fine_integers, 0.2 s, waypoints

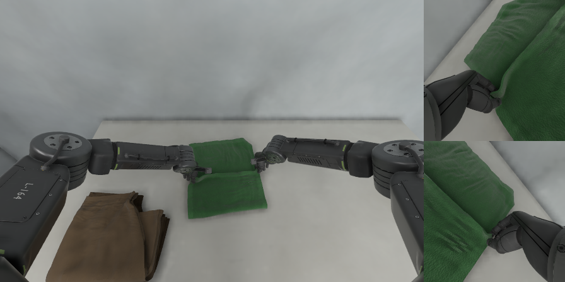R 557 -193 830, -27 -4 -96, 95 14 -27, 0, tips 15 36 103, 17 50 106, 4 43 104, -11 45 102, -24 47 92. L 511 71 829, -30 2 -95, -95 6 30, 0, tips 13 -36 103, 18 -49 106, 4 -47 105, -11 -46 102, -23 -47 92. Base. Head 0 49. Camera 133 -1 1499, 66 0 -75, 0 -100 0
55687,-19310,82993,-19257,-22279,3060,0,1492,3597,10322,1750,5021,10610,358,4327,10378,-1059,4493,10208,-2351,4687,9187,51137,7110,82883,19924,-21226,-3292,0,1339,-3555,10321,1786,-4942,10560,351,-4683,10513,-1056,-4643,10195,-2340,-4732,9217,0,0,0,-2,8497

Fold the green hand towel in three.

55687,-19310,83193,-19297,-22321,2893,1005,1207,2768,10475,1745,4969,10559,358,5027,10578,-1060,5151,10206,-2311,5206,9184,51061,7200,82983,19980,-21260,-3191,1116,1219,-2686,10457,1750,-5038,10487,351,-5083,10513,-1056,-5043,10195,-2341,-5253,9216,-21,0,0,-2,8505
